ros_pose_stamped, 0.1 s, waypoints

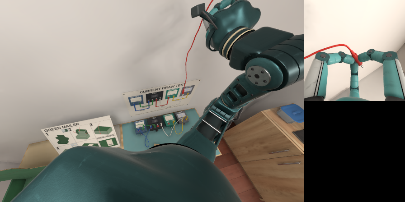R 523 56 832, 90 25 35, 2 -84 55, 7, tips 0 -9 133, 15 9 134, -8 5 134. Base. Head 31 54. Camera 92 38 887, 50 30 -81, 52 -85 0
pose: {position: {x: 0.5230, y: 0.0556, z: 0.8318}, orientation: {x: 0.513, y: 0.248, z: 0.809, w: 0.145}}
gripper: {position: 0.0073}
thumb: {thumb_x: 0.0000, thumb_y: -0.0090, thumb_z: 0.1333}
index: {index_x: 0.0154, index_y: 0.0089, index_z: 0.1345}
middle: {middle_x: -0.0078, middle_y: 0.0045, middle_z: 0.1340}
base: {forward: 0.0000, left: 0.0000, turn_left: 0.000}
head: {pan: 0.549, tilt: 0.949}

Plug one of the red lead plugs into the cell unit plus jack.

pose: {position: {x: 0.5233, y: 0.0554, z: 0.8318}, orientation: {x: 0.515, y: 0.248, z: 0.808, w: 0.144}}
gripper: {position: 0.0000}
thumb: {thumb_x: 0.0000, thumb_y: 0.0000, thumb_z: 0.1257}
index: {index_x: -0.0052, index_y: -0.0034, index_z: 0.1196}
middle: {middle_x: 0.0059, middle_y: -0.0034, middle_z: 0.1192}
base: {forward: 0.0000, left: 0.0000, turn_left: 0.001}
head: {pan: 0.548, tilt: 0.949}
